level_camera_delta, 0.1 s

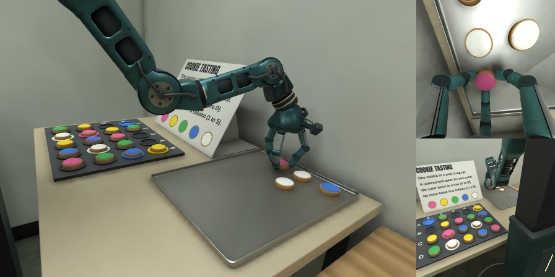R 214 271 615, 0 100 0, -100 0 5, 40, tips 0 -29 152, 24 14 152, -24 14 152. Base. Camera 296, 2 33 94, 100 -5 0

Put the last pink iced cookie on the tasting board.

R500483500500500500486t500507498i490494496m511494496 B500500500
